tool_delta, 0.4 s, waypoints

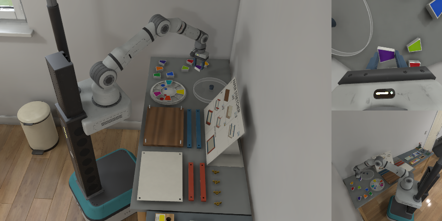R 232 1336 1816, 1 100 0, -83 0 55, 46. Base. Camera 1414, 1 69 72, 100 -1 0

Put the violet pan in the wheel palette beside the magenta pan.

R579534490500501578492 B500500500
